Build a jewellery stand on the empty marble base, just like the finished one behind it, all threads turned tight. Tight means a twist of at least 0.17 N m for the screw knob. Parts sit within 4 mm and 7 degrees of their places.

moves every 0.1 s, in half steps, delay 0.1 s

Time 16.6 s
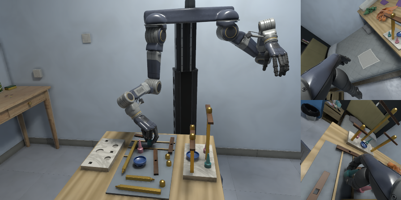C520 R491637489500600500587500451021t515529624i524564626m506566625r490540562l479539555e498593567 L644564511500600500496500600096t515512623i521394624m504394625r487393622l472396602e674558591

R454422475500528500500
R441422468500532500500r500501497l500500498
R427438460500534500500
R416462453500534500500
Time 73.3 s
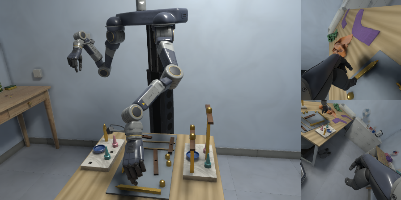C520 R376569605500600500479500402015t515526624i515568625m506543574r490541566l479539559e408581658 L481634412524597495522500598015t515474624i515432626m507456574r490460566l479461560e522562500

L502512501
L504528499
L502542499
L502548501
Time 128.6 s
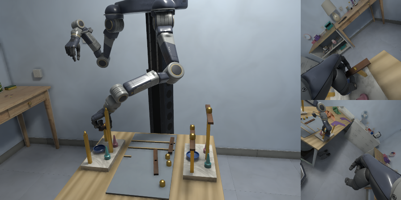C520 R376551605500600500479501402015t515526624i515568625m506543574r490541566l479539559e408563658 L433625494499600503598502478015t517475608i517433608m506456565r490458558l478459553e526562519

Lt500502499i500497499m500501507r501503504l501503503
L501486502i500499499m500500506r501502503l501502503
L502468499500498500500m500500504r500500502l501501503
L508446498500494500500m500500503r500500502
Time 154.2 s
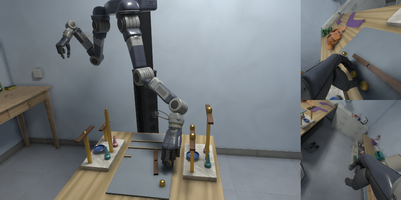C520 R345551641500600500454501411015t515526624i515568625m506543574r490541566l479539559e389563684 L513643449500600501536499593036t515479624i524428625m506428625r490460566l478461560e488568533

L501508502
hold
hold
hold
Lt500495500i500505500m500505500
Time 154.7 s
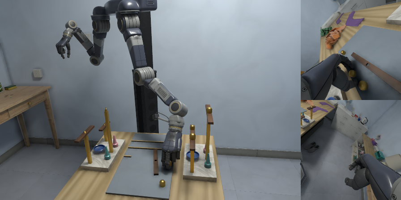C520 R345551641500600500454501411015t515526624i515568625m506543574r490541566l479539559e389563684 L513645449500600501536499593036t515479624i524428625m506428625r490460566l478461560e488567533

hold
Li500505500m500505500
Lt500496500i500505500m500505500
Li500505500m500505500
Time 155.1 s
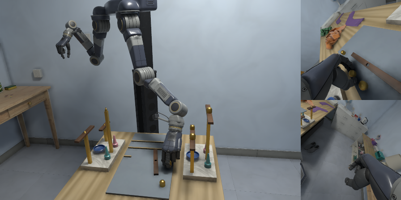C520 R345551641500600500454501411015t515526624i515568625m506543574r490541566l479539559e389563684 L513645449500600501536499593024t515473624i524434625m506434625r490460566l478461560e488567533

Lt500496500i500505500m500505500
Lt500496500i500505500m500505500
Lt500501500i500505500m500505500
Lt500497499i500501499m500501499
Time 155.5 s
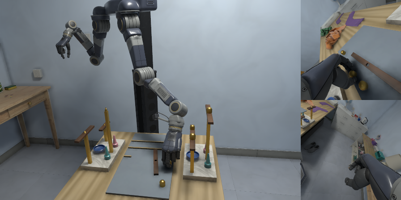C520 R345551641500600500454501411015t515526624i515568625m506543574r490541566l479539559e389563684 L513645449500600501536499593018t515472625i524439626m506439626r490460566l478461560e488567533

Lt501490497i499502498m500502498r500500498l501500498
Lt502484495i499504498m500504497r500500497
Lt501486496i499506498l501500497
L500492500t501488497m500506497r500500497
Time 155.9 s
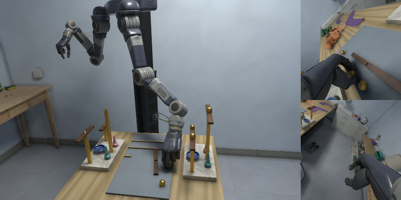C520 R345551641500600500454501411015t515526624i515568625m506543574r490541566l479539559e389563684 L513645449500600501536499593015t515469623i524439625m506439625r490460564l479461558e488567533

L498480501r500500497l501500497
L480468503500494500500r500500497
L450460506500484500500m500506498r500500497l500500498
L427456506500478500500r500500497l500500498
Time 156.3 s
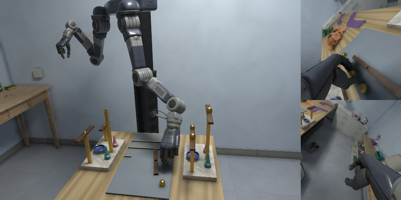C520 R345550640500600500454501411015t515526624i515568625m506543574r490541566l479539559e389563684 L508638449500600501531499595015t515469624i524439625m506439625r491460560l479461554e483571538

L415452507498474501500
L410450506498472501500r499499498l500499498
L410450506501472502500
L412450506501472502500
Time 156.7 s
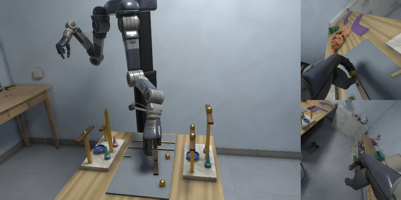C520 R344551641500600500454501411015t515526624i515568625m506543574r490541566l479539559e389563684 L490629450501600500514500599015t515469624i524439625m507439625r490459558l479460552e475574548

L412452506501472502500r500499499l500499499
L412452504501472502500
L412452504500472500500
L412450506500472500500r500499499l500499499
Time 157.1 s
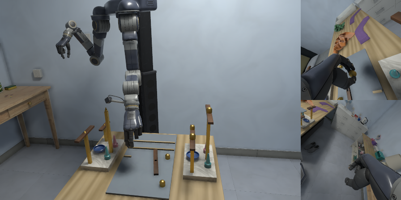C520 R345551641500600500454501411015t515526624i515568625m506543574r490541566l479539559e389563684 L468617451501600500490500600015t515469624i524439625m507439625r490458557l478459551e471575555

L412450506501470502500
L412450506501470502500
L412452504500472500500
L412452504500472500500e485490446
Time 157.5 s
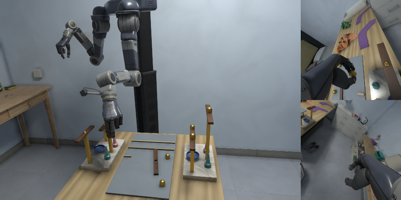C520 R345551641500600500454501411015t515526624i515568625m506543574r490541566l479539559e389563684 L450607453500600500471500596015t515469624i524439625m507439625r490458556l478458551e470575551

L412452506501472502500
L417456506501474502500
L421466505500476500500
L441486504500482500500
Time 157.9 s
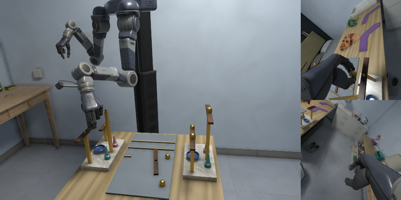C520 R345551641500600500454501411015t515526624i515568625m506543574r490541566l479539559e389563684 L428597454501600499450501587015t515469624i524439625m507439625r490458556l478458551e462571536

L472510504501490502500
L496518501
L504510499
hold
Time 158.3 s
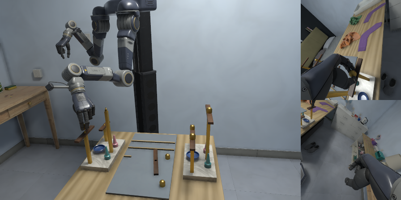C520 R345551641500600500454501411015t515526624i515568625m506543574r490541566l479539559e389563684 L424599454500600500446500584015t515469624i524439625m507439625r490458556l478458551e460570535

L502500501
hold
Lt502488496r500499500
hold
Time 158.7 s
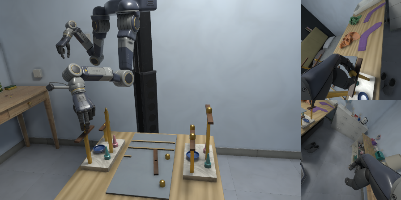C520 R345551641501600500454501411015t515526624i515568625m506543574r490541566l479539559e389563684 L425599454500600500446500584015t515469624i524439625m507439625r490458556l478458551e460570535

hold
hold
L502500499502500499500
L503500497501500498500
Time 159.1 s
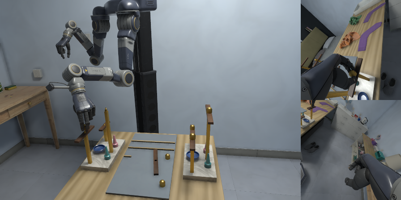C520 R345551641500600500454501411015t515526624i515568625m506543574r490541566l479539559e389563684 L425599454500600500446500584015t516469623i524439625m507439625r490457556l478458550e460570535

L503500497
L502502499501500498500
hold
hold
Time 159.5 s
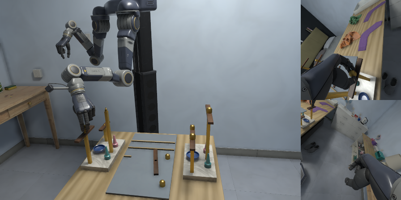C520 R345551641500600500454501411015t515526624i515568625m506543574r490541566l479539559e389563684 L425600453502600501446500584015t516469623i524439625m507439625r490457556l478458550e459569534

L502498501
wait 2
L502500501498500501500
L502502501
L502506501499500502500
L502510501
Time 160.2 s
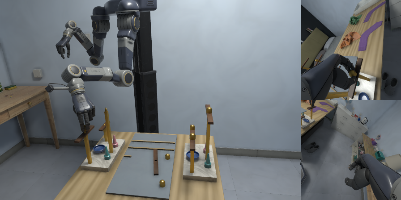C520 R345551641500600500454501411015t515526624i515568625m506543574r490541566l479539559e389563684 L425600454502600500446501584015t516469623i524439625m507439625r490457556l478458550e460569534

L502510501
L502506501
L502502499
hold
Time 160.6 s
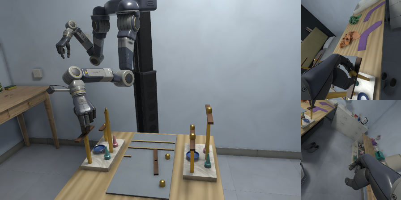C520 R345551641500600500454501411015t515526624i515568625m506543574r490541566l479539559e389563684 L425602454501600500446500584015t516469623i524439625m507439625r490457556l478458550e460570535

hold
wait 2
L502500501500542500500
L502500501500582500500
L503500503500594500500
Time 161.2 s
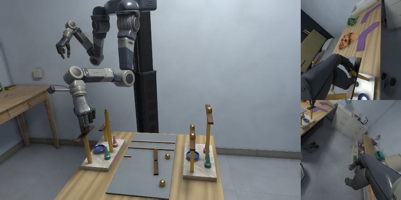C520 R344551641501600500454501411015t515526624i515568625m506543574r490541566l479539559e389563684 L425602453501600500458501591015t516469623i524439625m507439625r490457556l478458550e462571537

L503500503502596499500
L502500501502596499500
L502500499500596500500
L502500499501596502500e522492473
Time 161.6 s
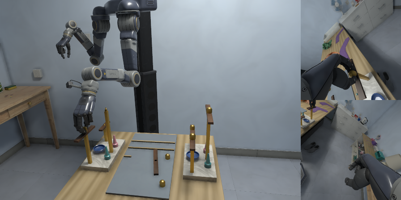C520 R345551641500600500454500411015t515526624i515568625m506543574r490541566l479539559e389563684 L425602454502600500528499596015t517469623i524439625m507439625r490457556l478458550e469573544

L502500499502596501500
L502500501502596499500
L502500501500596500500
L502500501500596500500
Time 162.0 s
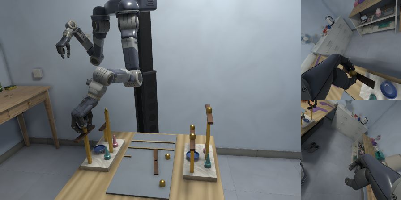C520 R345551641500600500454501411015t515526624i515568625m506543574r490541566l479539559e389563684 L425602454502600500590499544015t517469623i524439625m507439625r490457556l478458550e473569530

L502500501502596499500
L502500501502596499500
L502500501500594500500t500488497
L502500501500594500500
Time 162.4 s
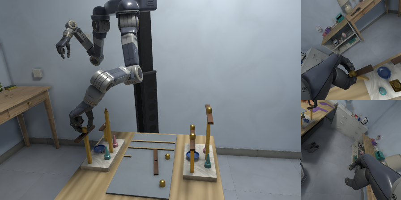C520 R345551641500600500454501411015t515526624i515568625m506543574r490541566l479539559e389563684 L425602454502600499598498481015t517469623i524439625m507439625r490457556l478458550e473560516

L501498502502588499500
L501498502502554499500
L502498501500518500500
hold
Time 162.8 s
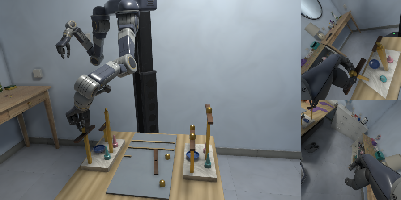C520 R344551640501600500454501411015t515526624i515568625m506543574r490541566l479539559e389563684 L425602453501600500570499429015t517470624i524439625m507440625r490457556l478458550e467546502

hold
hold
hold
Lt499493498i499504499m500503499
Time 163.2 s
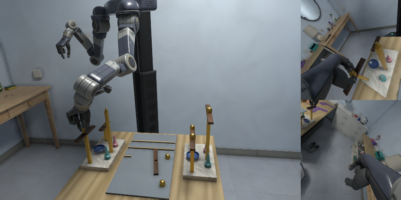C520 R345550641500600500454501411015t515526624i515568625m506543574r490541566l479539559e389563684 L425602453501600499570499429015t517470624i524439625m507440625r490457556l478458550e467546502

L501496502501502502500t500499500i500501500m500501500
Lt500501500i500499500m500499500
L501496502500492500500t500502500i500497500m500497500
L501498502500454500500t500503500i500496500m500496500
L502500501500414500500t500503500
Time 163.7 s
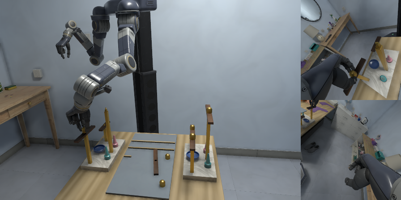C520 R345551641500600500454501411015t515526624i515568625m506543574r490541566l479539559e389563684 L425602453501600500575499434020t517472624i524437625m507437625r490457556l478458550e469550505

L503498503500398500500t500502500i500497500m500496500r500501502l500501501e536580585
L503498503500394500500t499501500r500502504l500501503
L501498502498394501500i500498500r500503505l501502506
L498498501498396501500m500499500r500501506l500501504
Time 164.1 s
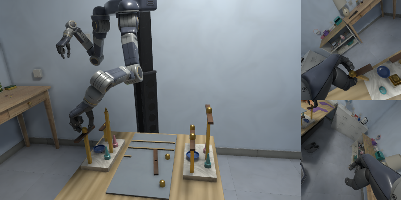C520 R345550641500600500454501411015t515526624i515568625m506543574r490541566l479539559e389563684 L425602453501600500600499495026t516474624i524433625m507433625r490458558l478459552e474563520

L498498501500396500500
L501498502500394500500r500499503l500500502
L501498502500396500500r500500502
L498498501500400500500r500500502e470512542
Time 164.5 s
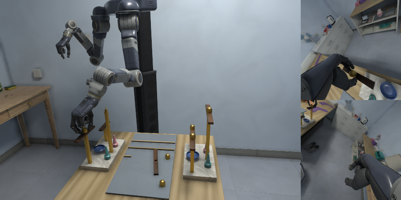C520 R344551641501600500454501411015t515526624i515568625m506543574r490541566l479539559e389563684 L425602454500600501565499576028t516475624i524432625m507432625r490459564l478460557e471573541

L500498500500400500500l500500502e456506527
L501500502499400498500
L498500501499398498500r500501501l501500501
L500500500499394498500l501501501
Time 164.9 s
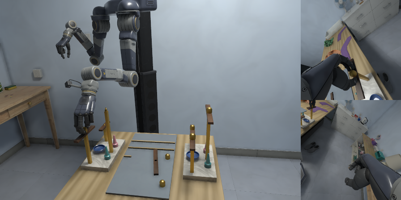C520 R345551641500600500454501411015t515526624i515568625m506543574r490541566l479539559e389563684 L425602454500600501504499600028t516475624i524432625m507432625r490459566l478460559e464573545

L500500500502394499500
L500498500502394499500
L498498501501394498500
L499498502501396498500
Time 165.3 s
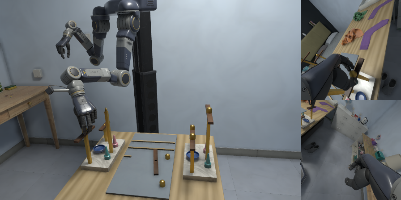C520 R345551641500600500454501411015t515526624i515568625m506543574r490541566l479539559e389563684 L425602453499600500430499572028t516475624i524432625m507432625r490460567l479461560e453568535

L499496502500430500500
L501496502500474500500
hold
hold
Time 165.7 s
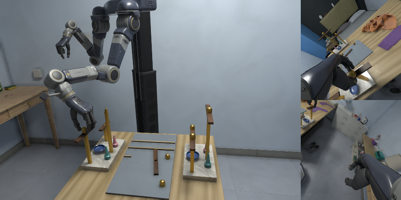C520 R344551641501600500455501411015t515526624i515568625m506543574r490541566l479539559e389563684 L425602453500600500404500527028t516475624i524432625m507432625r490460567l479461560e443560526

hold
hold
hold
hold
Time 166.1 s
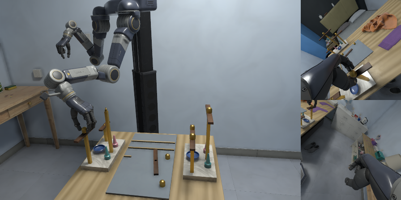C520 R345551641500600500454500411015t515526624i515568625m506543574r490541566l479539559e389563684 L425602454500600500404500528028t516475624i524432625m507432625r490460567l479461560e443560526

hold
hold
L504500499
hold
hold
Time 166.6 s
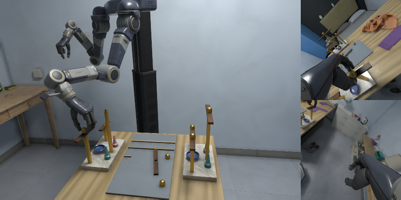C520 R345551641500600500454501411015t515526624i515568625m506543574r490541566l479539559e389563684 L425602453500600500404500528028t516475624i524432625m507432625r490460567l479461560e443560526

hold
L501498502t499496500i499505500m500505500
hold
Lt500496500i500505500m500505500
Lt500496500i500505500m500505500
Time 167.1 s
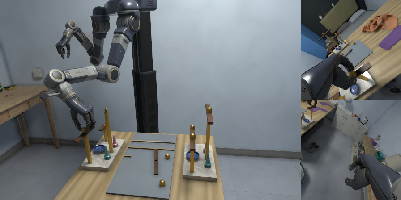C520 R345551641500600500454501411015t515526624i515568625m506543574r490541566l479539559e389563684 L425602453500600500404500528020t515472624i523436625m507436625r490460567l479461560e443560526

Lt500501500i500505500m499500500
L502498501500506500500t500499500i500501500m500501500
L502500499500542500500t501493498i500501499m500503498r500500499l500500499
L502500499500582500500t501488497i499503499m500505498r500500497l500500497
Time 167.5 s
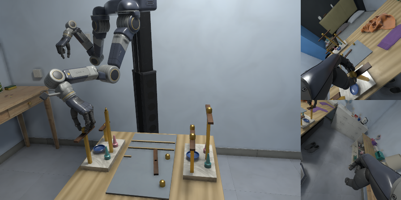C520 R344551641501600500454501411015t515526624i515568625m506543574r490541566l479539559e389563684 L425602453500600500409500541018t515471624i524439625m506438625r490460566l479461560e445563528

L503498503500598500500t500491498i499503499l501500497
L505498503500600500500t499491498i499504499r500500497
L502498501500600500500t499490497i499506498m500506498r500500497l501499497
L500498500500600500500t499489497r500500497
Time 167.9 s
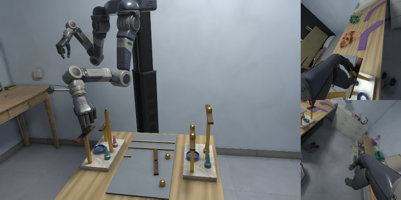C520 R345551641500600500454501411015t515526624i515568625m506543574r490541566l479539559e389563684 L425602453500600501453499588016t516469624i524439625m506438625r490460563l479461557e456570537

L502498499501598502500t499487496m500507497r500500497l500500498
L502498499501596502500i499506498r500500497l500500498
L502498499498596501500l500500498
L504498499498596501500r500499498l500499498
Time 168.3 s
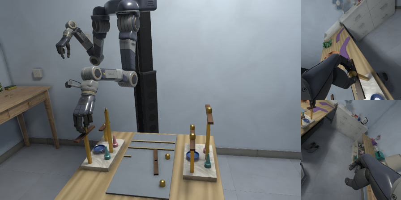C520 R345551641501600500454501411015t515526624i515568625m506543574r490541566l479539559e389563684 L425602453501600501535499594015t516469624i524439625m507439625r491460559l479460553e465573545

L504498499501598502500
L502498499501600502500
L502498499500602500500m499506498r499499499l500499499
L502498501500602500500e514464415
